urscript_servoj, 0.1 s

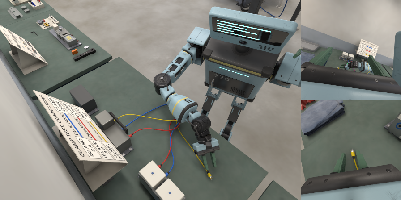R joints 106 14 -88 84 60 -48 30, 614 88 74, 46 53 -71, 75 -66 0, 31. L joints 73 99 33 142 -77 63 61, 283 262 523, 92 -37 -7, -36 -92 17, 110. Torso joints 415. Base. Camera 1072 82 1025, -53 -37 -76, -53 85 -4
servoj([1.8545, 0.2382, -1.5388, 1.4682, 1.0528, -0.8350, 0.5189]) # right
rq_move(182) # right
servoj([1.2813, 1.7251, 0.5689, 2.4764, -1.3445, 1.0981, 1.0638]) # left
rq_move(0) # left
set_torso([0.415])
set_base([0.000, 0.000, 0.0000])

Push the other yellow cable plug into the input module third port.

servoj([1.8112, 0.1889, -1.5499, 1.3729, 1.0466, -0.7936, 0.4769]) # right
set_base([0.000, 0.000, 0.0001])
